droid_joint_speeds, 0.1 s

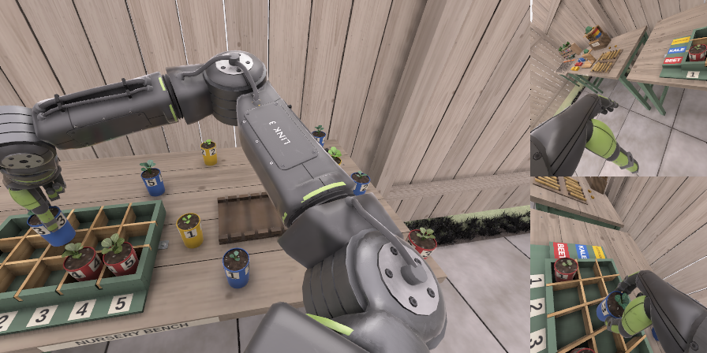R joints 114 32 -110 93 76 -63 72, 587 -120 946, 1 7 -100, 100 -8 1, 45, tips 17 17 124, 21 78 126, 3 76 126, -10 40 66, -22 39 60. L joints 118 72 -89 114 82 -86 46, 452 329 1038, 1 -1 -100, -100 -9 0, 96, tips 15 12 123, 21 -106 124, 4 -106 125, -13 -107 122, -28 -104 102. Torso joints 304. Base. Head -59 38. Camera 67 -73 1286, 41 -68 -61, -85 -52 0

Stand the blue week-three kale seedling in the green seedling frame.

[-0.13, 0.03, -0.05, 0.12, -0.20, 0.07, 0.17, 0.69, 0.000, 0.000, 0.000, 0.000, 0.000, 0.000, 0.000, 0.000, 0.000, 0.000, 0.000, 0.000, 0.000, 0.000, 0.000, 0.00, 0.00, 0.00, 0.00, 0.00, 0.00, 0.00, 0.00, 0.000, 0.000, 0.000, 0.000, 0.000, 0.000, 0.000, 0.000, 0.000, 0.000, 0.000, 0.000, 0.000, 0.000, 0.000, 0.000, 0.000, 0.000, 0.00, 0.00, 0.00]
